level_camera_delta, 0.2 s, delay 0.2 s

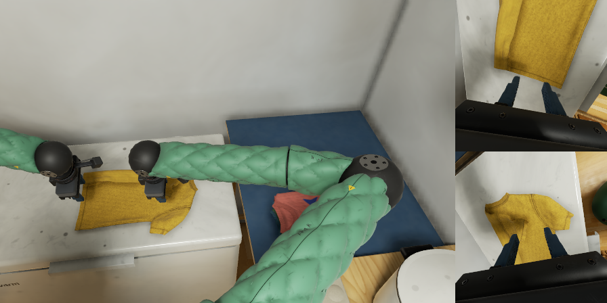R -171 820 616, 4 96 27, 3 27 -96, 50. L -417 832 620, -4 96 27, 14 28 -95, 44. Camera 945, 2 73 69, 100 -3 0

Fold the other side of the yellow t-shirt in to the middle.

R506468475473488502500 L510475459472500497500
